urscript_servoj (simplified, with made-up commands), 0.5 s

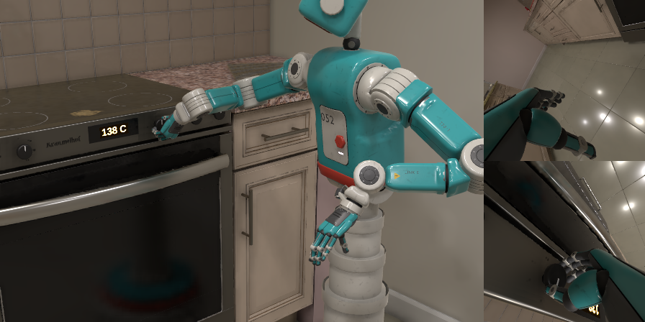R joints 22 68 -20 112 14 -97 -70, 322 -414 897, 17 -99 0, 28 5 -96, 26, tips 11 14 82, 14 50 83, 2 49 83, -8 42 81, -18 44 72. L joints -27 60 0 139 20 -61 48, 253 215 776, 0 0 -100, -100 0 0, 63, tips 10 8 81, 14 -69 82, 3 -70 83, -8 -70 80, -19 -69 68. Torso joints 295. Camera 939 1089 1314, -47 -83 -30, -87 50 -1
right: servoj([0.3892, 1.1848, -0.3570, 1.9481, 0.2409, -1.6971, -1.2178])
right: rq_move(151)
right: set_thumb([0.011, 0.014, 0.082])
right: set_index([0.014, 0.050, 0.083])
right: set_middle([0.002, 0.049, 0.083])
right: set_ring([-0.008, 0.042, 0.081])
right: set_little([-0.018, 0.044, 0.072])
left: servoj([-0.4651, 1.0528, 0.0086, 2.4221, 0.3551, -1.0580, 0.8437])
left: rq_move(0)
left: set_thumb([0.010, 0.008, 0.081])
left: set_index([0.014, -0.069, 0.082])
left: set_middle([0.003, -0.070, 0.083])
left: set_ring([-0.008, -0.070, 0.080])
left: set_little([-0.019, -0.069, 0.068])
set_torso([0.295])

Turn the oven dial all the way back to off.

right: servoj([0.3891, 1.1857, -0.3583, 1.9453, 0.2428, -1.6979, -1.2217])
right: rq_move(28)
right: set_thumb([0.010, -0.004, 0.081])
right: set_index([0.012, 0.066, 0.082])
right: set_middle([0.002, 0.064, 0.082])
right: set_ring([-0.008, 0.060, 0.081])
right: set_little([-0.019, 0.062, 0.071])
left: servoj([-0.4661, 1.0527, 0.0093, 2.4233, 0.3546, -1.0582, 0.8439])
